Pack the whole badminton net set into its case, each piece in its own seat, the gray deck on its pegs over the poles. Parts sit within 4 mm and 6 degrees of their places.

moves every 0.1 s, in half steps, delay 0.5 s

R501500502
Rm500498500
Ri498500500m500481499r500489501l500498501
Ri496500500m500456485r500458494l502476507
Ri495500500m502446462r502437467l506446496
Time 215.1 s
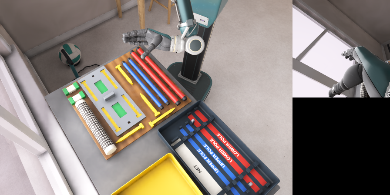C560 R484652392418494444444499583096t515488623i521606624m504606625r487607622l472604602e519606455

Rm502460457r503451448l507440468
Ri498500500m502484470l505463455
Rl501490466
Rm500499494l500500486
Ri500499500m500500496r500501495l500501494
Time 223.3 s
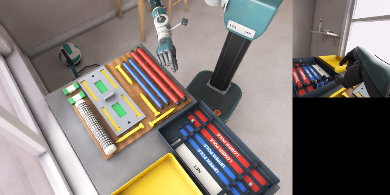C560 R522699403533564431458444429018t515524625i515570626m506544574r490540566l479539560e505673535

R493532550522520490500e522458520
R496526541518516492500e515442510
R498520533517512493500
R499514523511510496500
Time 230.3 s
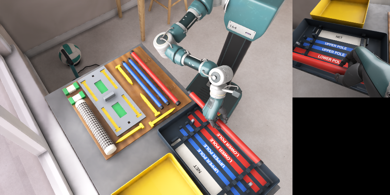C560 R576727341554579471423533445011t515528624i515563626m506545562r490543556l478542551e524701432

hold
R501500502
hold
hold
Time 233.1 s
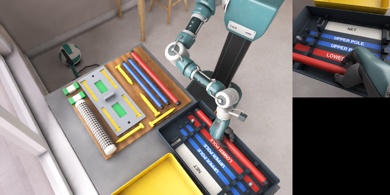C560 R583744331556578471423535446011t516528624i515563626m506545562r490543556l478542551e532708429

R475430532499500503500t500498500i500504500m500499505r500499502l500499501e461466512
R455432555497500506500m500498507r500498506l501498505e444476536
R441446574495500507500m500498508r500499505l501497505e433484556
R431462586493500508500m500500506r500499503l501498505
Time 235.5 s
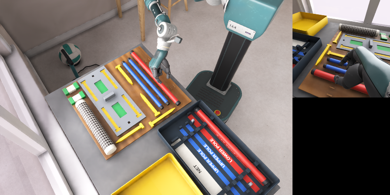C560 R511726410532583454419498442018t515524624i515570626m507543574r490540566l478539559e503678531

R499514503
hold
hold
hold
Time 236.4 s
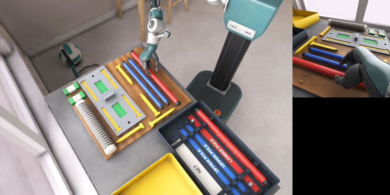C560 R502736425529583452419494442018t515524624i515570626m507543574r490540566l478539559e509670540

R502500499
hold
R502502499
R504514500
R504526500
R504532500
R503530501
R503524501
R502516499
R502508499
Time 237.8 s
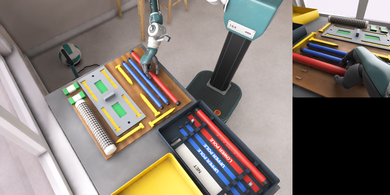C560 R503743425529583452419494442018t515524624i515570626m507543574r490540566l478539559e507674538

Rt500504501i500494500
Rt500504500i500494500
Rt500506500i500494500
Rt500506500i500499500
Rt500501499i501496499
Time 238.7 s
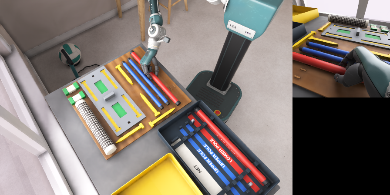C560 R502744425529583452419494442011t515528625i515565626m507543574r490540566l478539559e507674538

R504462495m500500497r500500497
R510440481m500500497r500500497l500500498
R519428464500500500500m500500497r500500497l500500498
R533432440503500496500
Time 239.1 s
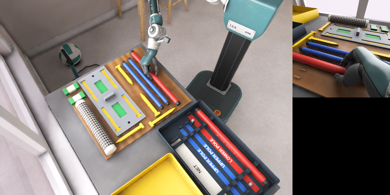C560 R502744425529583452419494442010t515529624i515563625m507543572r490540563l479539557e507674538

R543442417503500494500m500500497r500501497l500501498
R554460404503498494500e457562407
R559472401504500495500m500500497l500501498e458560388
R567484403504500495500m500500497r499501499
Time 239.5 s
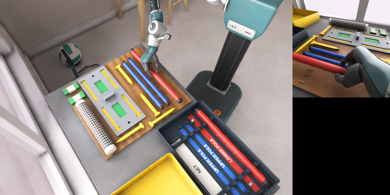C560 R504734422529583452419494442010t515528624i515563625m507544568r490540560l479539554e507673538

R574490406503500494500
R577496412503500494500t502513497m500501499r499501499l500501499
R580496414503500494500
R580498414503500494500e507532373
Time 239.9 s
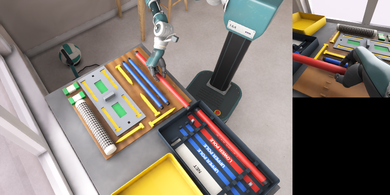C560 R514726403532583455419500442010t515528624i515563625m507544565r491541557l479540552e499685520

R579498412505500493500r500501499
R576498410506500494500
R575498408506500494500
R572498407503500494500e541510384
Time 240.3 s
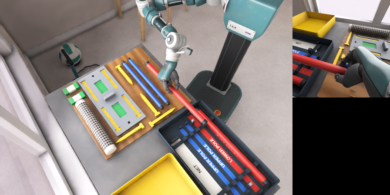C560 R529725385536583457419505442010t515528624i515563625m507544563r490542556l478541551e496696494

R572498407503500494500e544502391
R569498407503502494500e552500396
R569500407503500494500e558498402
R569506407503500494500e563498408
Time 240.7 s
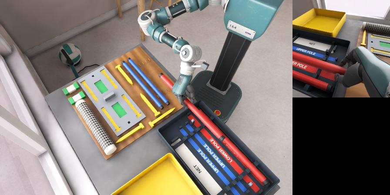C560 R545725366540583461419511442010t515528624i515563625m507545563r490542556l478542551e501701467

R569512409504500495500e569498414
R565520416503500496500e570500424
R557528425501500497500e566502438
R538536449e549508461
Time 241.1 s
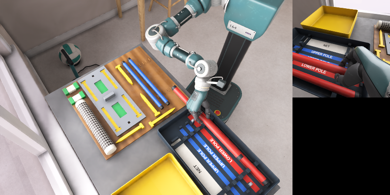C560 R559725347544582463420517442010t515528624i515563625m507545563r490543556l478542551e512701445

R521536472
R508526489
R503512496
R501502502500500500500
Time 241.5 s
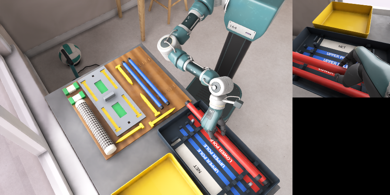C560 R572729329547581465421521443010t515528624i515563625m507545563r490543556l478542551e526700430

hold
hold
hold
hold
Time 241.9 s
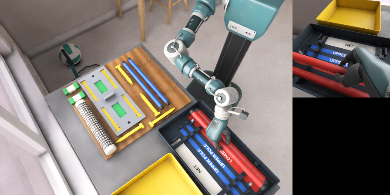C560 R575734325547581465421521443010t515528624i515563625m507545563r490543556l478542551e530702427

hold
hold
R501500502
hold
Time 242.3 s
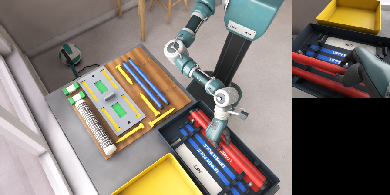C560 R575735325547581465421521443010t515528624i515563625m507545563r490543556l478542551e530702427

hold
hold
R500508500503500501500
R500518500
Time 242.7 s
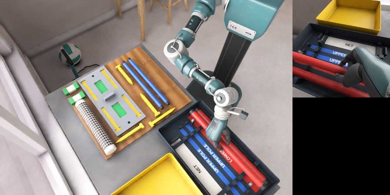C560 R575735325547581465421521443010t515528624i515563625m507545563r490543556l478542551e530702427

R502524499503500501500
R503524501
R503524501
R501524502
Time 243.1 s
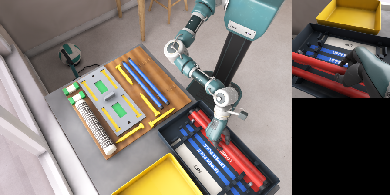C560 R574735325547581466421521443010t515528624i515563625m507545563r490543556l478542551e530703427

R500518500
R501514502
R501506502
hold
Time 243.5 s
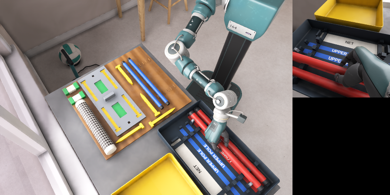C560 R575741325546582467421522443010t515528624i515563625m507545563r490543556l478542551e531705428

hold
hold
R502500499t501507498i501493498
R503502501t499500500i500499500
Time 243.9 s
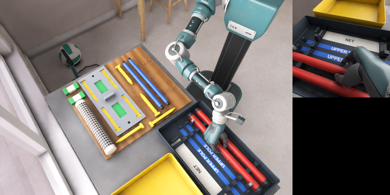C560 R575744325547582467421522443010t515528624i515563625m507545563r490543556l478542551e532707428

R503500501t500499500i500501500
R501496502t500499500i500502500
R501482502t500498500i500502500
R498464505t500498500i500503500e490480494
R489442517t500497500i500503500e476472502
R475430532499500503500t500499500i500503500m500499504r500500503l500499503e460470515
R457432554497500504500m500500506r500499504e443478538
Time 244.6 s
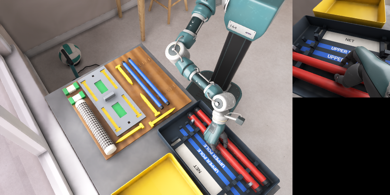C560 R574744325547582467421522443013t515526624i515564626m507545563r490543556l478542551e532706428

R441446574495500503500m499500506r500498507l501498506e431488561
R431462586493502504500m499500506r500500504l501499504e426498580
R427478591494500506500m500499505r500500504l500500503e429502590
R427490591494500506500r500500502l500500502e435504598
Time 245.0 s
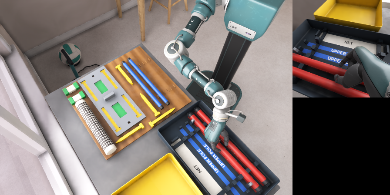C560 R573736327546582466421522443017t515524624i515568626m507545563r490542556l478542551e527702429

R426494589494500506500m500500502r500500502l501499502e440502606
R427498591494500506500r500500502l501500501e448498611
R425500592494500506500l501500501e453496618
R424502590493500504500r500499501l500500501e460490625
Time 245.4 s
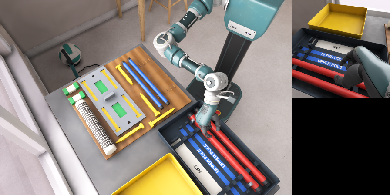C560 R560725342543582463419517443017t515524624i515570626m506544571r490541562l478540557e512700444

R425502587493500504500r500499501
R425498587494500506500
R425500587494500506500
R423500588494500506500
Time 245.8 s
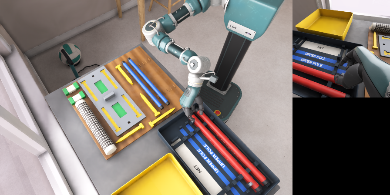C560 R544724360540582459419511443017t515524624i515570626m506543574r490541565l479539559e501700467

R424502590494500506500
R427502591494498506500e514440627
R427504591494498506500
R430510592493500504500
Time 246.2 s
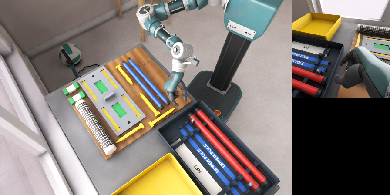C560 R528724379537581455418506442017t515524624i515570626m506543574r490540566l478539560e496697493

R431518591493500504500
R436532583496500505500
R446542571497500504500
R466548546498500501500
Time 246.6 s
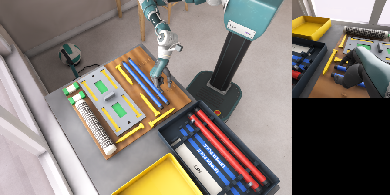C560 R512725397535580451419500442017t515524624i515570626m506543574r490540566l479539560e499686519

R484544525
R498530508
R501514502
hold
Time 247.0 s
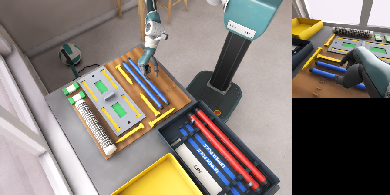C560 R498729415532579448419495442017t515524624i515570626m506543574r490540566l479539560e506675536

hold
hold
hold
hold
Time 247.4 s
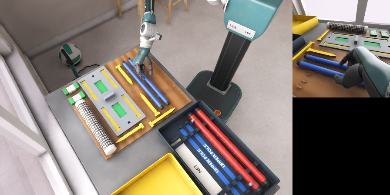C560 R494737420533579447419495442017t515524624i515570626m506543574r490540566l479539560e506675537

hold
R503498498
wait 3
R504514500t500502500i500497499
R504528500t500506499i500492498m500500499r500500499l500500499
R503532501t500501500i500498500m500500501r500500499l501500500
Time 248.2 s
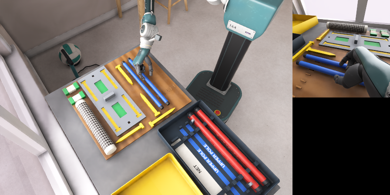C560 R494737419532579447419495442017t515524624i515570626m506543574r490540566l479539560e506675537

R503528501t500505499i500495499m500500499l501500499
R503522501t500498501i500502501m500500501r500500501l500500501
R503516501t500499500
R503508501
